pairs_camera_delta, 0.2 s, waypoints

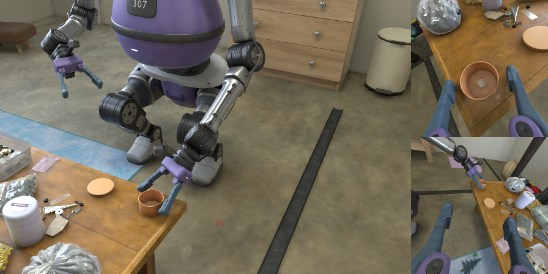R -390 -154 1226, 55 77 -32, -78 33 -54, 100. L -144 170 1059, -62 78 -6, -61 -44 66, 100. Camera 753, 2 -84 -54

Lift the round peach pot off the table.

L: position x=+0 y=+0 z=+0
